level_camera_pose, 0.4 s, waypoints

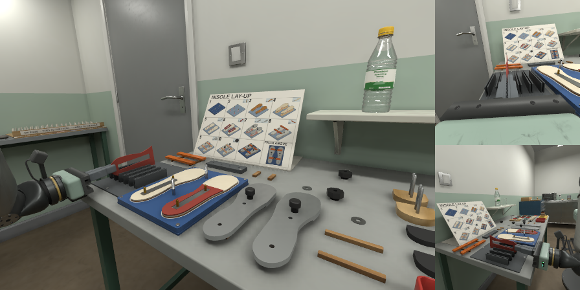R -317 183 552, 59 -8 80, 80 0 -60, 1. Base. Camera 222, -1 22 98, 100 3 0
R421546388559492580580500440001 B500500500

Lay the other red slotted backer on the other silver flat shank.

R423525386559493580580510442000
